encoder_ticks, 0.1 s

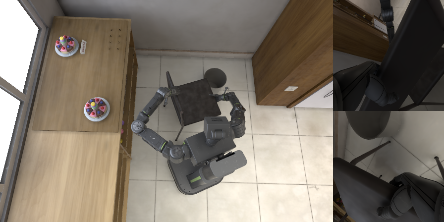R joints 29 37 -47 25 137 -61 53, 506 -342 440, 50 87 2, 7 -2 -100, 50, tips 13 9 104, 17 71 106, 3 71 105, -11 71 102, -23 80 90. L joints 78 36 -79 98 91 -54 -48, 535 20 756, 36 -6 -93, 16 99 0, 36, tips 15 -16 104, 18 -65 105, 3 -64 105, -10 -61 102, -23 -62 92. Torso joints 489. Base. Camera -114 392 2434, 30 -15 -94, -38 -92 2
2382,2465,1509,2329,3611,1356,2655,50,13,9,104,17,71,106,3,71,105,-11,71,102,-23,80,90,2941,2455,1151,3166,3088,1429,1500,36,15,-16,104,18,-65,105,3,-64,105,-10,-61,102,-23,-62,92,489,0,0,2048

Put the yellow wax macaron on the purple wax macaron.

2381,2464,1511,2329,3613,1357,2655,49,12,9,104,18,70,106,3,70,105,-11,70,102,-23,84,88,2940,2456,1149,3166,3087,1427,1503,42,13,-14,104,17,-68,104,3,-68,104,-9,-70,101,-22,-69,92,489,0,0,2048
